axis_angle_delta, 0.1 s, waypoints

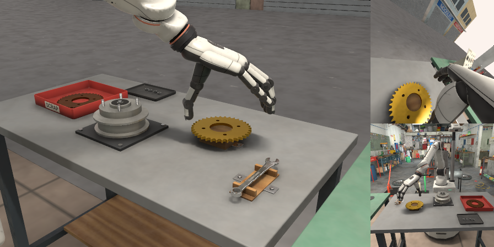R 677 -259 95, 9 -8 -99, 70 -71 12, 136, tips 21 -26 169, 30 159 170, 6 160 172, -18 161 167, -39 155 141. Base. Camera 18 -751 409, 66 64 -39, 69 -73 -1

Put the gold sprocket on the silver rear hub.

position: 0.7 0.7 -1.0; rotation: 0.78 -0.19 0.60 0.4; thumb: 0.0 -0.8 -0.4; index: 0.0 0.8 -0.6; middle: 0.0 0.8 -0.6; ring: 0.0 0.7 -0.6; little: 0.0 0.5 -0.4
base: 0.0 0.0 -0.1
